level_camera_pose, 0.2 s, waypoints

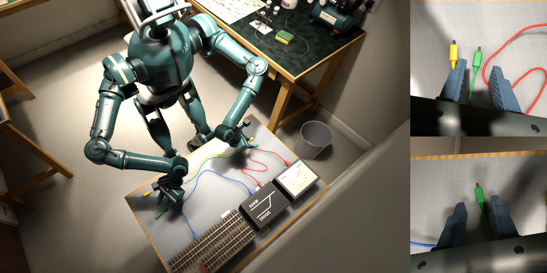R -202 999 270, -42 77 -49, -76 1 65, 33. L 182 998 562, 62 76 20, 32 -1 -95, 33. Base. Camera 1057, -2 86 52, 100 3 0
R449750317458577451424501565033 L545750391562576520532499405033 B500500500

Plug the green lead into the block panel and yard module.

R449751316458577451424501565026 L547751391562576521532499405023
